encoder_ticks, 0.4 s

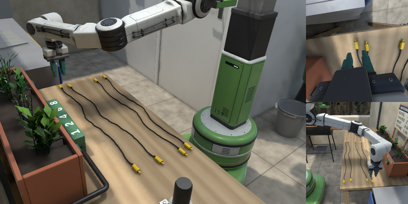R joints -3 76 87 68 -76 -87 21, 801 -333 82, 0 0 -100, -100 -5 0, 27. Torso joints 437. Base. Camera 1109 761 613, -52 -67 -53, -80 59 5
2019,2915,3041,2827,1181,1054,2288,27,437,0,0,2048

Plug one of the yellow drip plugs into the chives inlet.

2028,2872,3055,2791,1213,1091,2325,27,437,0,0,2048
